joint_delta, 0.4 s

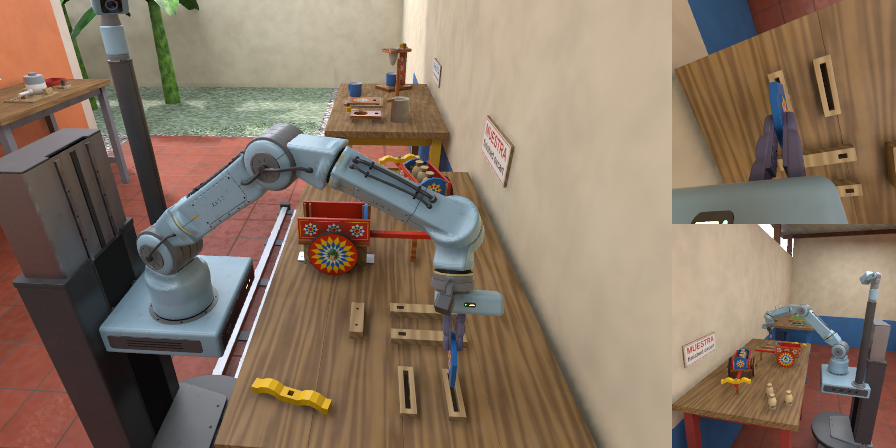R joints 19 45 3 66 -52 75 -110, 663 -276 112, 1 -44 -90, -100 8 -5, 6. Torso joints 434. Base. Camera 520 -808 637, -8 86 -50, 100 8 -1

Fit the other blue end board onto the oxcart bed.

R480362495633603498770494
